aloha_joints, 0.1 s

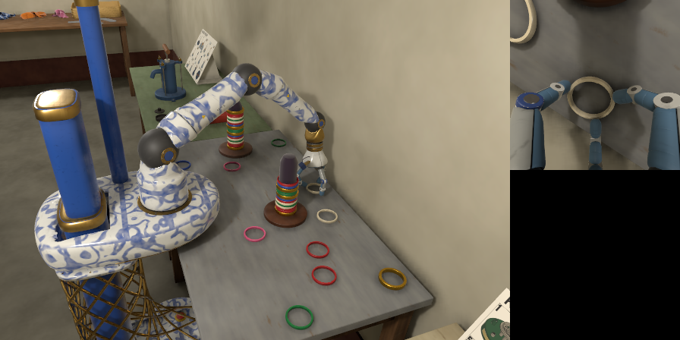R joints -23 61 -15 73 4 49 -82, 619 99 16, 1 -18 -98, -8 98 -18, 62, tips 0 -48 149, 29 19 133, -29 18 133. Torso joints 557. Base. Camera -10 -991 837, 29 80 -52, 94 -33 2
[-0.400, 1.060, -0.257, 1.269, 0.066, 0.862, -1.425, 0.44, 0.000, -0.048, 0.149, 0.029, 0.019, 0.133, -0.029, 0.018, 0.133, 0.557, 0.000, 0.000, 0.000]

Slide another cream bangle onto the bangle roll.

[-0.412, 0.959, -0.283, 1.325, 0.083, 0.908, -1.447, 0.33, 0.000, -0.038, 0.149, 0.026, 0.015, 0.132, -0.026, 0.015, 0.132, 0.557, 0.000, 0.000, 0.000]
